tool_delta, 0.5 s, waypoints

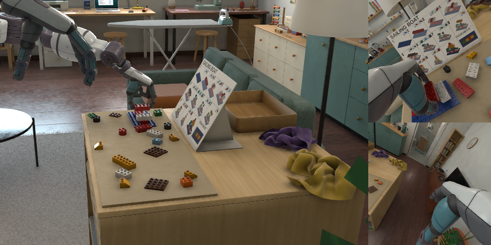R -259 250 953, -1 100 0, 100 1 -1, 119, tips 21 -14 152, 30 130 154, 6 130 155. L -166 645 1964, 1 100 0, -97 1 -25, 38, tips 22 -17 153, 21 -96 155, 9 -55 78. Base. Camera 736, 1 35 94, 100 -2 0

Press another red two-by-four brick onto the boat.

R500500500t500500500 L492497503501499498485t501485498i502515498m500500500 B500500500
